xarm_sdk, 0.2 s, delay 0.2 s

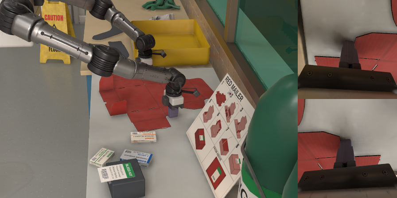R 659 -253 812, 0 0 -100, 29 -96 0, 0. L 569 134 812, 0 0 -100, 16 -99 0, 0. Camera 413 -1868 1827, 8 86 -50, 100 -8 1
right.set_servo_cartesian([659.1, -252.9, 812.0, 179.9, 0.0, 17.0])
right.set_gripper_position(0)
left.set_servo_cartesian([568.6, 134.5, 812.0, -179.8, 0.0, 9.5])
left.set_gripper_position(0)

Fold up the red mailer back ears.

right.set_servo_cartesian([657.2, -249.9, 822.5, 180.0, -9.5, 16.8])
right.set_gripper_position(3)
left.set_servo_cartesian([568.2, 128.8, 822.0, -180.2, -9.6, 9.5])
left.set_gripper_position(4)
